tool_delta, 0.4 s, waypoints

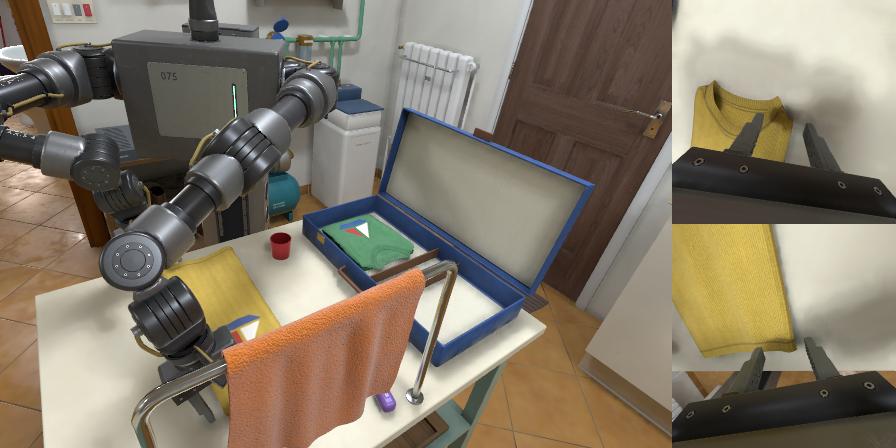R -357 595 707, 21 97 14, -80 25 -54, 56. L -134 596 374, 31 95 0, -79 26 -56, 56. Base. Camera 624, 4 54 84, 100 -7 0

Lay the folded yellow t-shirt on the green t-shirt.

R499501498498500500500 L501501497498500500500 B500500500
